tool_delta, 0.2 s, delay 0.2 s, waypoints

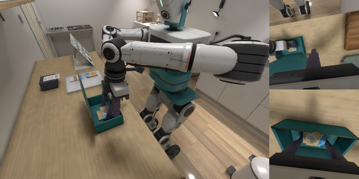R -184 569 515, -34 93 -16, 44 0 -90, 102. L -77 383 334, -8 100 -4, 44 0 -90, 0. Base. Camera 1404, 0 61 79, 100 0 0

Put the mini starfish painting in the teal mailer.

R494500486500500500517 L500500500500500500501 B500500500
